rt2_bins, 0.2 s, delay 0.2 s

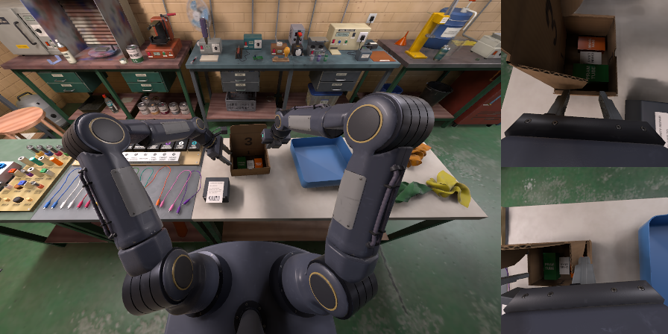R 575 -84 123, 33 19 -93, 13 -98 -15, 0. L 550 104 69, 4 -52 -86, -100 -4 -2, 55. Base. Head 0 54. Camera 43 0 690, 59 0 -81, 0 -100 0

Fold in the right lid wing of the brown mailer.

0 139 139 128 121 115 124 255 128 128 128 128 128 128 125 128 128 128 128 128
